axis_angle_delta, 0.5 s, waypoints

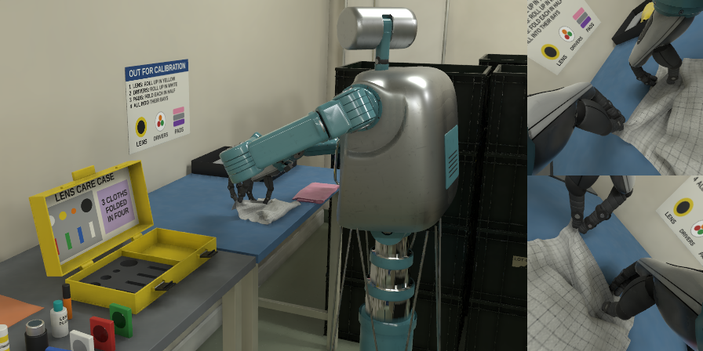R 485 -78 838, 3 1 -100, 97 25 3, 23, tips 15 28 124, 21 66 125, 4 66 125. L 490 51 884, 5 -2 -100, -92 39 -5, 0, tips 11 -41 124, 21 -47 125, 5 -52 126. Base. Camera -439 1684 1462, 44 -86 -26, -89 -46 1

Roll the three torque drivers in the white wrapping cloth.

right position: 0.0 0.0 0.0; gripper: 0.0; thumb: 0.2 2.6 -0.9; index: -0.1 -1.7 -0.5; middle: 0.0 -1.0 -0.4
left position: 0.0 0.0 0.0; thumb: 0.7 -3.1 -1.5; index: -0.3 1.8 -0.9; middle: 0.0 1.1 -0.6
base: 0.0 0.0 0.0
